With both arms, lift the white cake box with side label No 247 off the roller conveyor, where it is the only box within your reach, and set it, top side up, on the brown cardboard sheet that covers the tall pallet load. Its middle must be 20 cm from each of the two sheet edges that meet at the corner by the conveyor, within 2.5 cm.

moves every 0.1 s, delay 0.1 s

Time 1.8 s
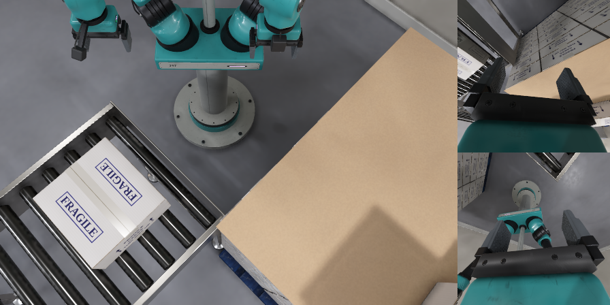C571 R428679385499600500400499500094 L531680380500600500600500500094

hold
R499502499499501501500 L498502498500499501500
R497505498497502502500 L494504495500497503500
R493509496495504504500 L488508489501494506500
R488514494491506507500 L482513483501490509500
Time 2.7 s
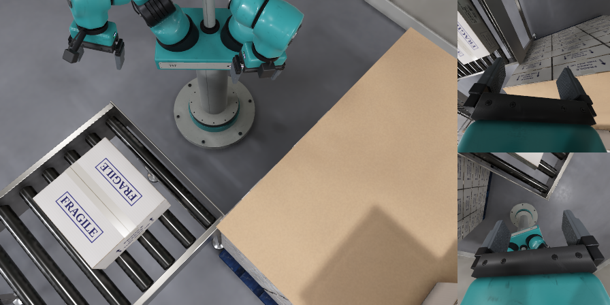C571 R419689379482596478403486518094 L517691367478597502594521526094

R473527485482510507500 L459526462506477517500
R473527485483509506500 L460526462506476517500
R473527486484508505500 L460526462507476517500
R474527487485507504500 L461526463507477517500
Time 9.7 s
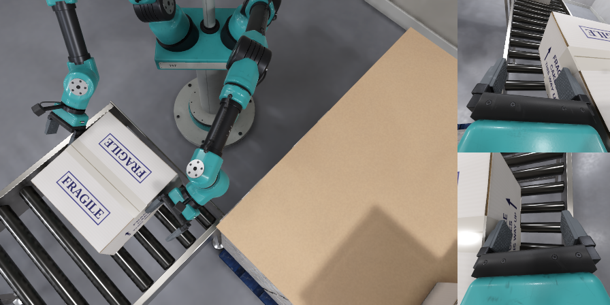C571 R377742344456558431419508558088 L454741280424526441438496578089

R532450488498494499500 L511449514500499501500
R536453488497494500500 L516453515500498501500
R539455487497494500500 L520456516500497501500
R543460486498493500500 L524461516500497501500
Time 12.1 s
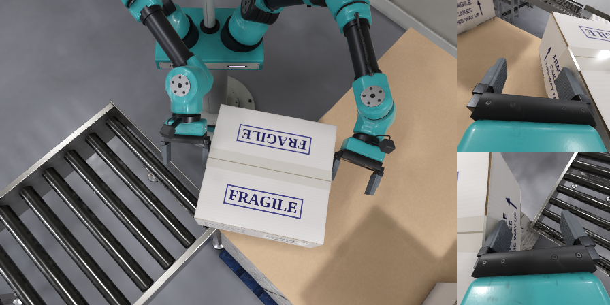C571 R481703314497558419401508509088 L580702298465526410407496536089

R568502482498493498500 L539503500500497501500
R567501483498493498500 L537502499500497501500
R565500485498494498500 L534503498500498501500
R559500488498495498500 L528502497500499501500
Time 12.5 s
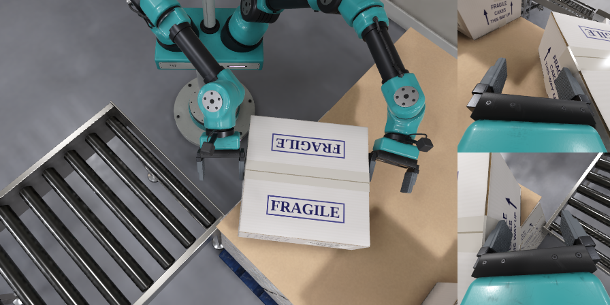C571 R503706305504558419400508501089 L603704298472526408404496528089

R549500492498496498500 L518502496500500501500
R536503496 L505505495
R527507500 L496509496
R519506502 L488509496
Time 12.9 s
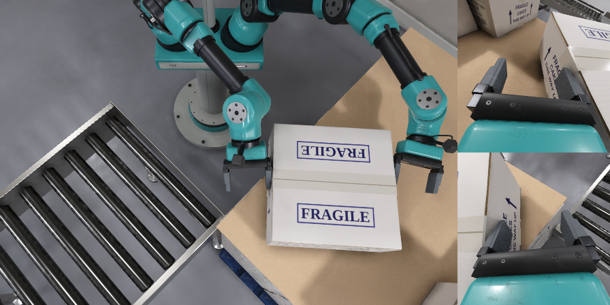C571 R519708300507558419400508497089 L619707298476526406403497523089

R517505503 L485507497
R514502503 L483504498
R515501503 L484503498
hold
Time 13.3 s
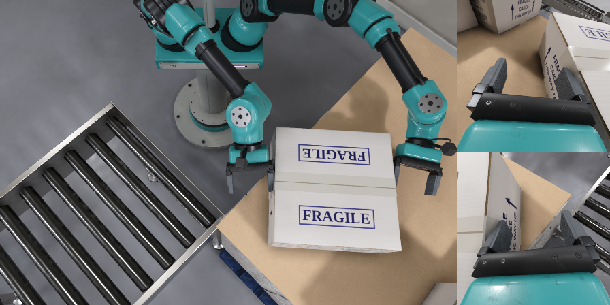C571 R520712300508558419400508496089 L620711298477526406403497523089

hold
hold
R513501503 L484499497
R512501503 L486500497
R509501504 L489500497
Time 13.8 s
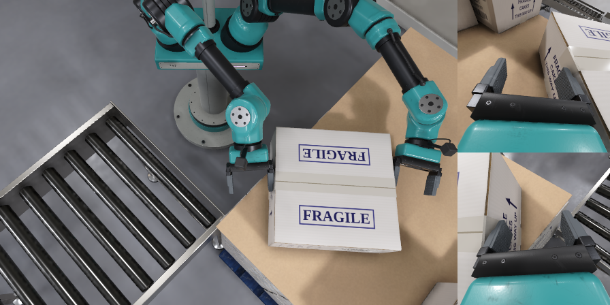C571 R520712300508557418400509496089 L620712298476526406403496523089

R505501504 L493500497
R500501504 L498500497
R496501504 L503500498
R494501509 L506500503
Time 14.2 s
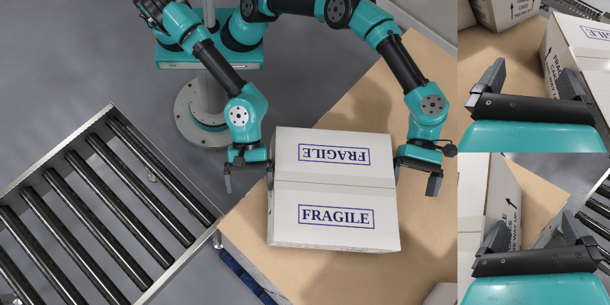C571 R519712301509557418401510496093 L621712297475526407403495525093

R493500514 L509500511
R496499523 L509499521
R499500529 L506500528
R501500532 L504499532
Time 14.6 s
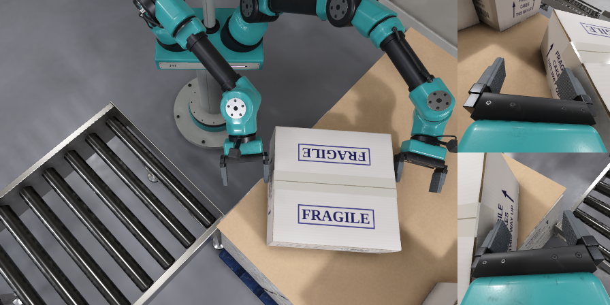C571 R517713307509556418401510495094 L624712301474526407404496526094

R502500531 L504500532
R503500528 L502500529
R504500523 L500501523
R507500513 L495500514
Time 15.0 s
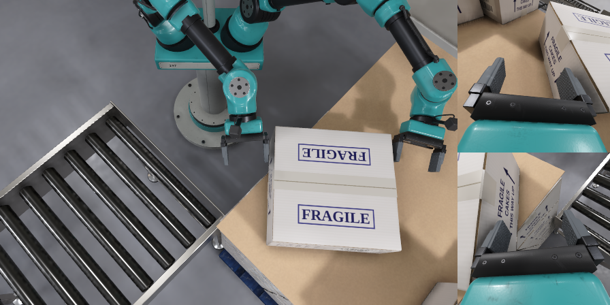C571 R517712319510556418401510495094 L625711314474526407403496526094

R510500504 L491499506
R512502499 L489501501
R512500498 L489500500
R510500494 L489500495
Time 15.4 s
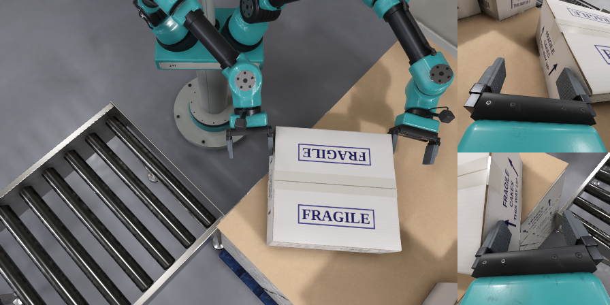C571 R520712324509556418401510495093 L623712319474526407403496526093

R508501489 L489500490
R507501486 L489500486
R506501484 L489500482
R505501480 L488500478
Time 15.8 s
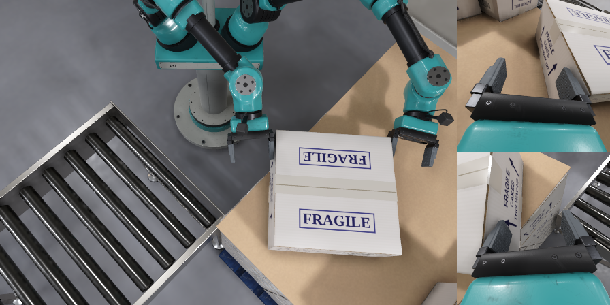C571 R521712320510557418401509494091 L622712316475526407403496524091

R504501477 L487500476
R504501476 L487500475
R504501476 L487500475
R505501479 L488500477
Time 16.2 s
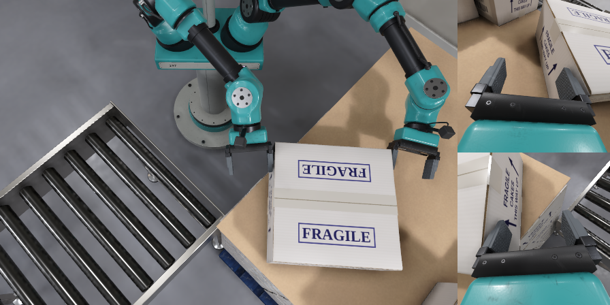C571 R520712311510557418401509494091 L621712307475526407403496524091

R505501484 L488500481
R506501488 L489500486499502500500
R506500491 L489500490
R507501493 L490500491
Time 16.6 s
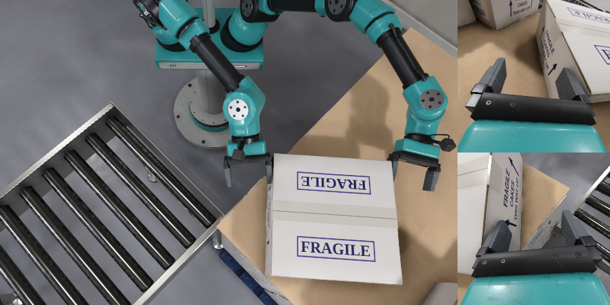C571 R519712304510557419401509494091 L619712300475526407403495524091

R507501494 L490500492
hold
hold
L490500497
